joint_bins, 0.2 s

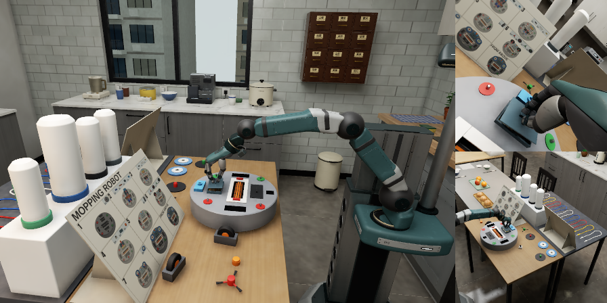R joints 85 33 69 41 1, 135 -681 980, 1 0 -100, 7 -100 1, 1, tips 14 38 124, 24 52 126, 7 55 126. Torso joints 473. Base. Camera 1104 -439 1495, -91 -18 -37, -21 98 2

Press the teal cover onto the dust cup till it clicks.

128 128 130 125 129 0 128 128 128 128 128 128 128 128 128 128 128 128 128
